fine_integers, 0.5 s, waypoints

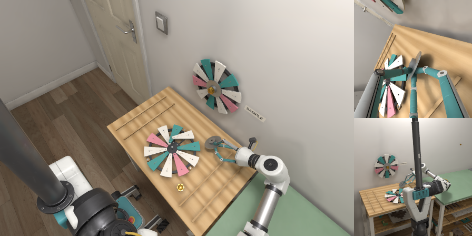R 634 -181 55, 4 81 -58, -2 -58 -81, 0, tips 0 -8 198, 4 3 199, -3 4 199. Camera 223 -313 867, 40 39 -83, 71 -71 1
63389,-18084,5535,-21917,467,-249,0,0,-763,19776,447,341,19863,-269,417,19863

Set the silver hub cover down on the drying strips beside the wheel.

63343,-18955,3289,-21912,469,-257,1665,0,729,19275,-1549,-854,18867,1680,-932,18814
